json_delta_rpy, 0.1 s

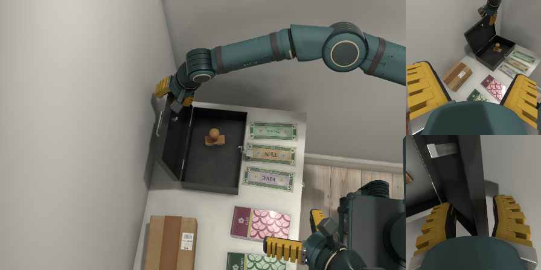R 834 -197 213, 47 0 -88, 88 0 47, 53. L 503 193 432, 70 -55 -45, -71 -62 -35, 87. Camera 577 429 1365, 12 -40 -91, -99 -15 -7

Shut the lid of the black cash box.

{"right": {"position": {"x": -9.5, "y": 0.9, "z": 1.9}, "rotation": {"roll": 0.1, "pitch": -0.7, "yaw": 0.0}, "grip": 0.60}}
